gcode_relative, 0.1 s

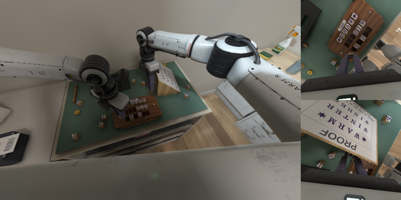R 537 -39 62, -15 -7 -99, -90 -40 17, 26. L 356 117 80, -1 0 -100, -55 -83 0, 20. Base. Head -5 56. Camera 141 -6 511, 56 -4 -83, -8 -100 0

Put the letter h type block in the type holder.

T2 G91 G1 X2.8 Y-15.3 Z-0.5 A-0.2 B-0.2 C-10.4 S14.1
